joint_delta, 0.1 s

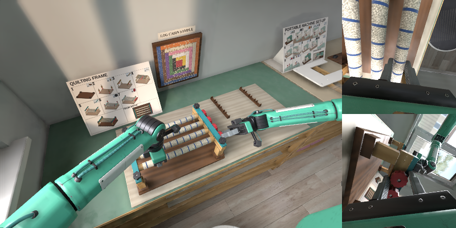R joints 35 85 -69 115 14 45 -78, 459 -293 114, 35 94 0, -54 20 82, 45. L joints 101 15 -106 94 100 -77 -33, 560 -16 118, 0 0 -100, -94 34 0, 27. Torso joints 577. Base. Camera 296 112 709, 52 -42 -75, -67 -74 -5

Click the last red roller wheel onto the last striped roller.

R500501500499500502500508 L500500500501500500500510 B500500500
